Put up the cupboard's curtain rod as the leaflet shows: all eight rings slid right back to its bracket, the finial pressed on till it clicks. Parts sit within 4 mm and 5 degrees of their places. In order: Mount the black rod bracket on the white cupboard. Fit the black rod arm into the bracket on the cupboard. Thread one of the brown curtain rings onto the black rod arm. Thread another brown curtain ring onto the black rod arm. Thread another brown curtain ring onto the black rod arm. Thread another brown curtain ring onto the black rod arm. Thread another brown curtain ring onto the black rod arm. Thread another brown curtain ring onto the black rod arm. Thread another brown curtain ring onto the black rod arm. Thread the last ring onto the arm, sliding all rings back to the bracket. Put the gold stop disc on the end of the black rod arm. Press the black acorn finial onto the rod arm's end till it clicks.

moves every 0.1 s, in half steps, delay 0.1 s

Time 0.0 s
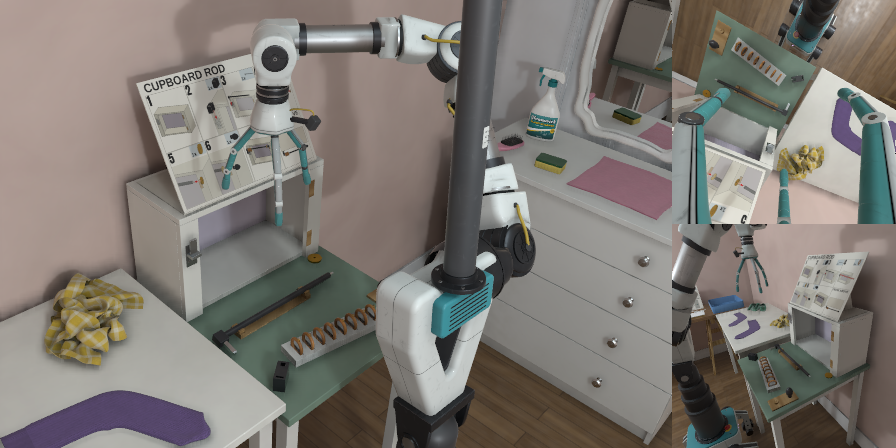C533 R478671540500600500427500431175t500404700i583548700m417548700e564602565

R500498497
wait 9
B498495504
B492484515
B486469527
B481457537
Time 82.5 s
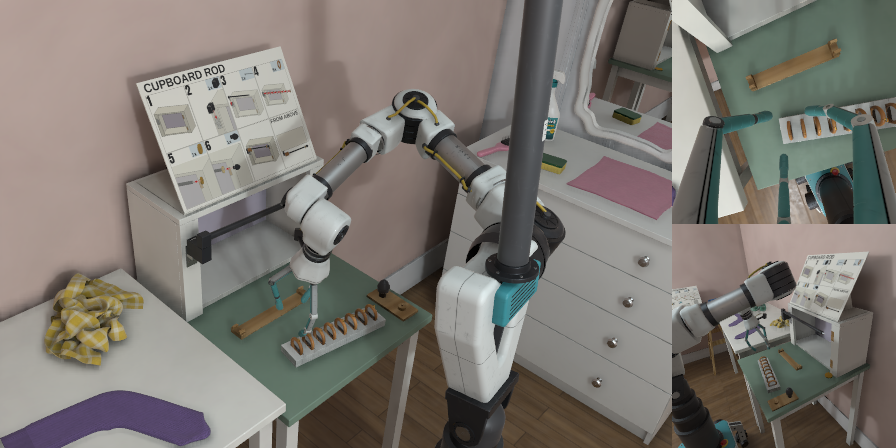C533 R491751546480596520598521495076t500473700i537521699m446531700e553651600

R494554502472472466500
R493552504473472470500
R497538502478480478500
hold
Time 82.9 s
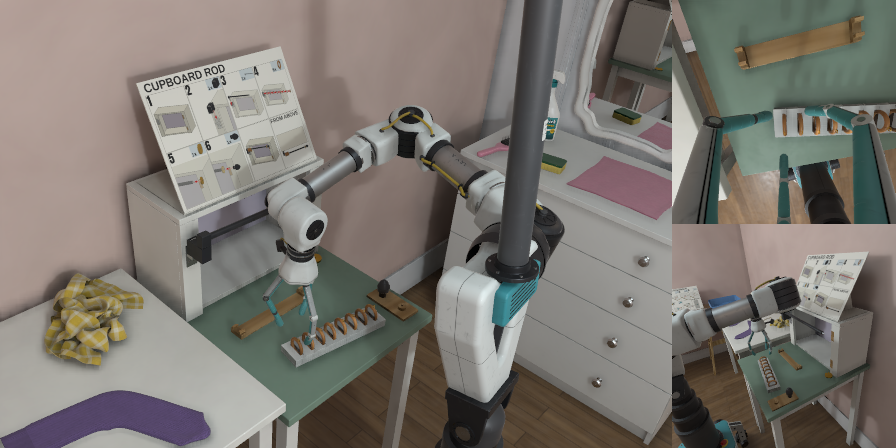C533 R492760546497600504600503509076t500473700i537521699m446531700e554662604

hold
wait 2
R499498498
Rt500505500i494496500
Rt500503502i497498502
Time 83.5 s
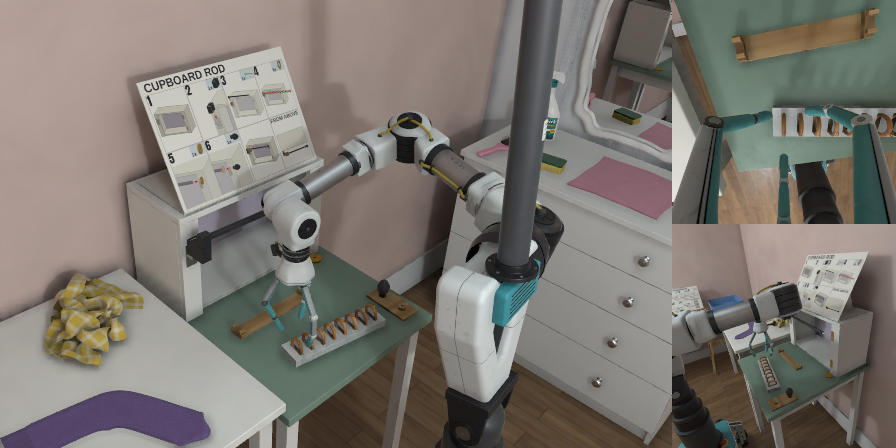C533 R492762546500600500599500512076t500473700i537521699m446531700e554666605

Rt500503502i497498502
Rt500505501i497498502
Rt500507499i495497501
Rt500508499i494497500
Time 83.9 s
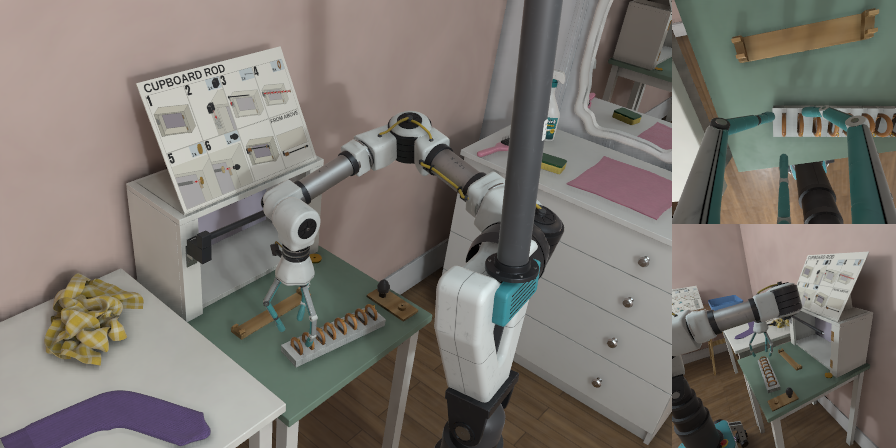C533 R492762546500600500599500512068t500478702i532518701m446531700e554666605

Rt500507499i494497500
Rt500507499i494497500
Rt500507499i494496500
Ri494496500
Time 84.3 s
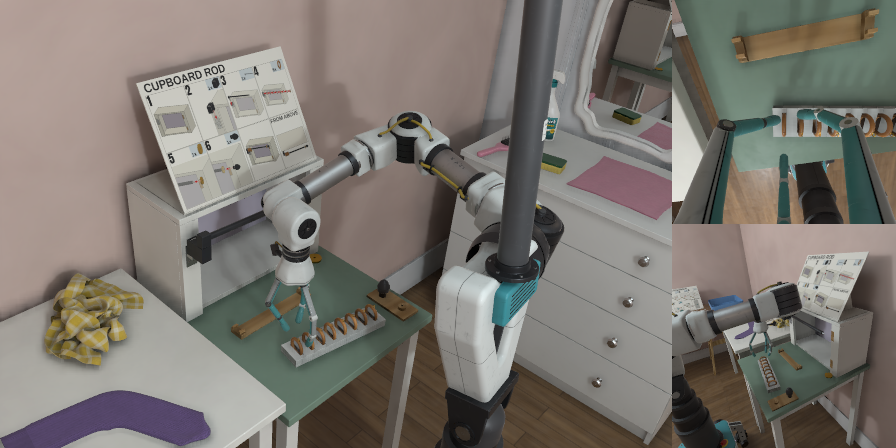C533 R492762546500600500599500512056t500489700i525514702m446531700e554666605

Ri494496500
Ri493496499
Ri493496499
Ri493496499
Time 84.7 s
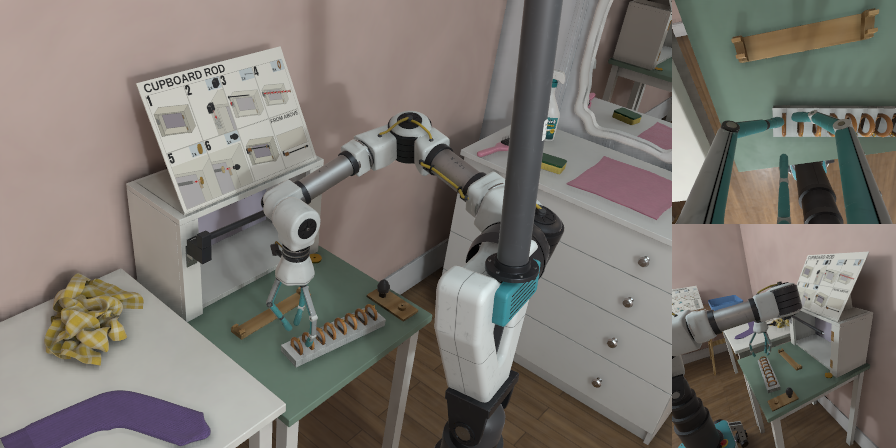C533 R492762546500600500599500512046t500493700i517509702m446531700e554666605

Ri494497499
Ri494497499
Ri495498499
hold
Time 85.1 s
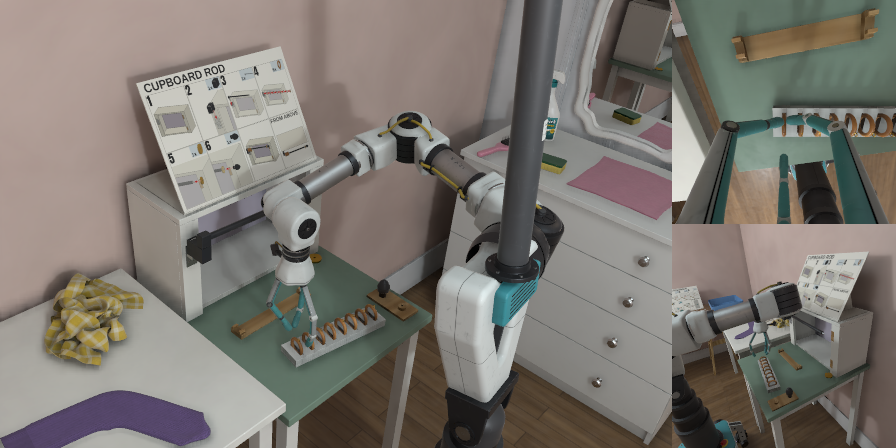C533 R492762546500600500599500512040t500493700i509505700m446531700e554666605

R501500497
hold
hold
R497516502e500504500
R493534507502498499500
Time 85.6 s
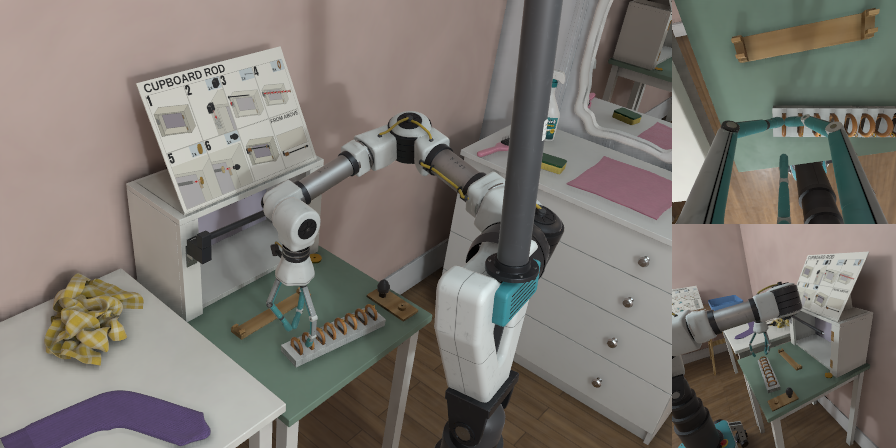C533 R492762546500600500599500512038t500493700i506504700m446531700e554666605

R493548507
R495552503
R501542497
R503528493
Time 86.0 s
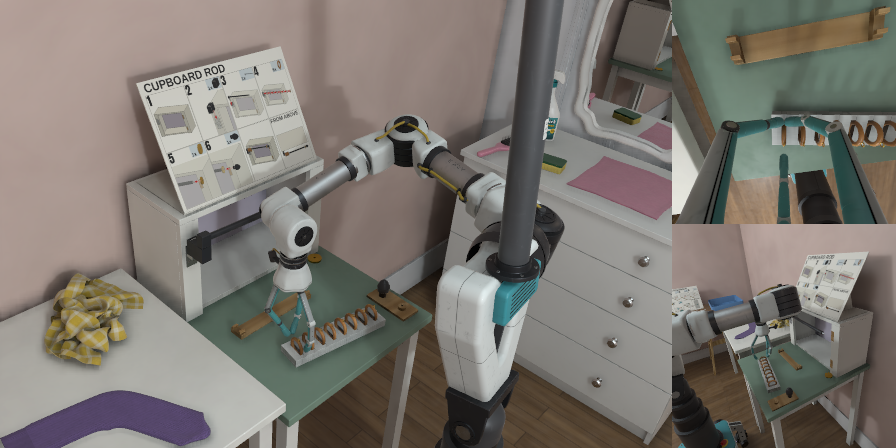C533 R491768547501600500599499513038t500493700i506504700m446531700e552669604

R503514493
hold
R502500496
hold
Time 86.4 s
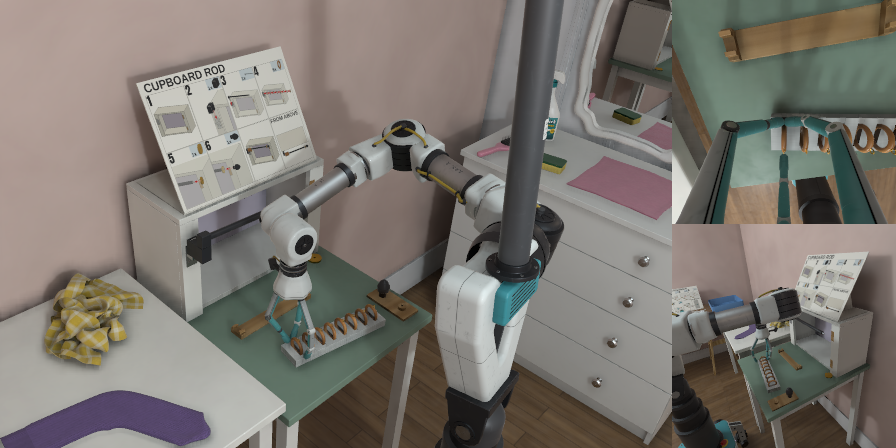C533 R491772546500600501599500513038t500493700i506504700m446531700e552671604

hold
hold
Rm509495501
hold
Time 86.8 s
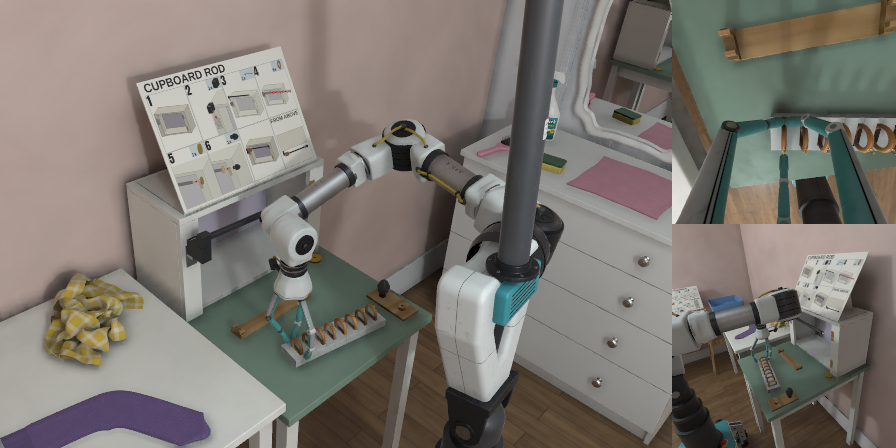C533 R491772546500600501599500513038t500493700i506504700m446531700e552671604

Rm509495500
Rm506497500
Rm505497499
Ri499499499m507496499
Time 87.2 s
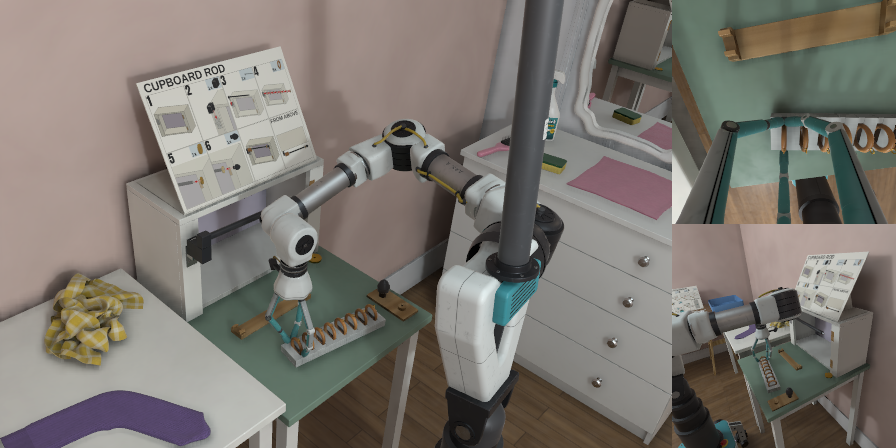C533 R491772546500600501599500513031t500493700i506504700m455526700e552671604

Rt500501499m508495499
Rt500502498i498498499m509495499
Rt500503498i497498499
Rt500504499i496499499m509495499
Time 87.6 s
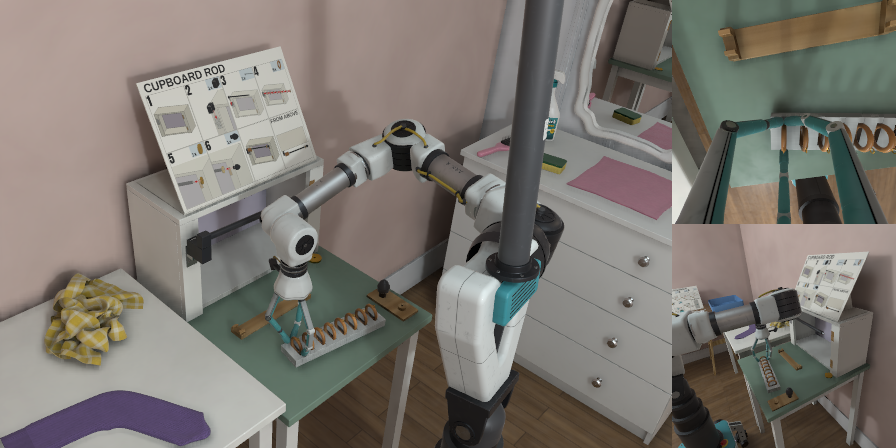C533 R491772546500600501599500513030t500493699i507503699m457525700e552671604

Ri494499499
hold
hold
R499480498
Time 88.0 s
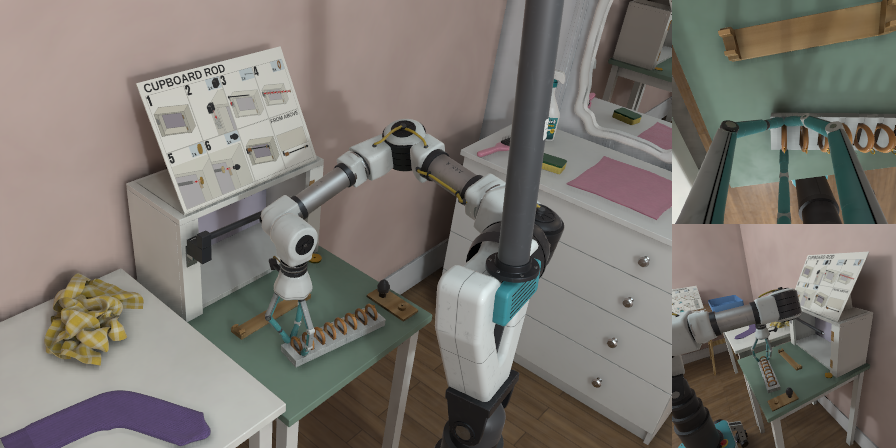C533 R491772546500600501599500513030t500493699i506503700m457525699e552671604

R500458500501500502500
R503424501503498505500
R506400506506496508500
R513394530509496510500
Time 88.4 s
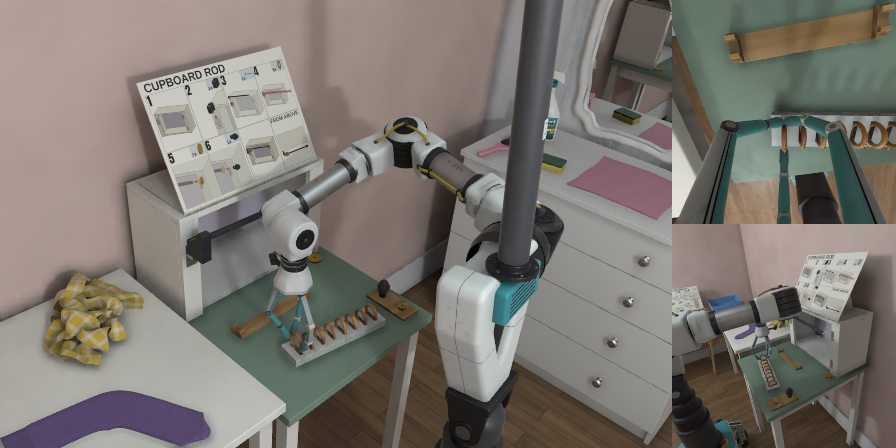C533 R491767547499600501599500513030t500493699i506503700m457525699e553668604

R521404560509496510500
R533420591511496512500e596450542
R539432611511494512500
R542438623512494511500
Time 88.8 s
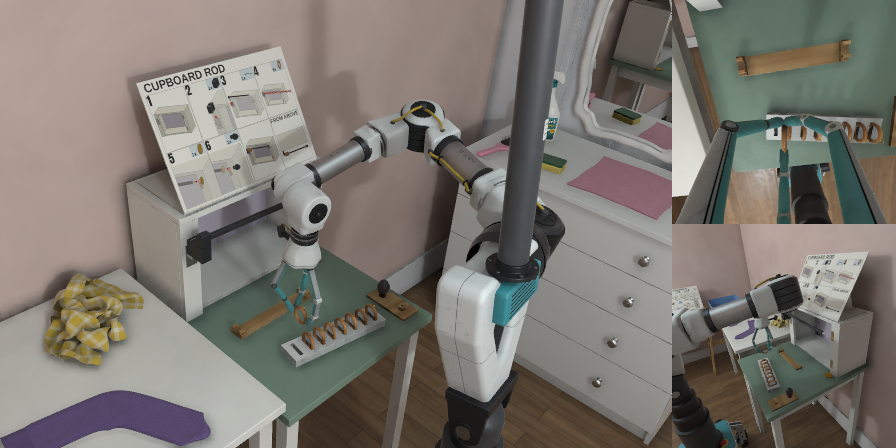C533 R493752555493600506599506515030t500493699i506503700m457525699e562659608

R544442627512494511500
R543442628513496513500
R543444628513496513500
R543442628513496513500e625494522
